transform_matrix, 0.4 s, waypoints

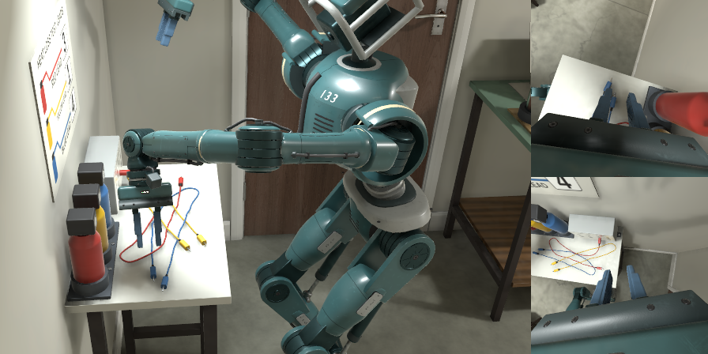R 432 -341 360, 38 7 -92, 17 -98 0, 27. L 551 172 106, 4 49 -87, 100 -8 0, 27. Base. Camera 645 1280 966, -25 -81 -53, -96 28 3
right matrix: 0.908 0.174 0.380 0.432 0.161 -0.985 0.066 -0.341 0.386 0.001 -0.922 0.360; gripper: 0.027
left matrix: 0.067 0.997 0.037 0.551 0.871 -0.077 0.485 0.172 0.487 -0.001 -0.874 0.106; gripper: 0.027
base: 0.000 0.000 0.000

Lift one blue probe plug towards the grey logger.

right matrix: 0.908 0.175 0.380 0.432 0.161 -0.985 0.066 -0.341 0.386 0.001 -0.922 0.360
left matrix: 0.071 0.997 0.039 0.548 0.870 -0.081 0.486 0.152 0.488 -0.001 -0.873 0.052
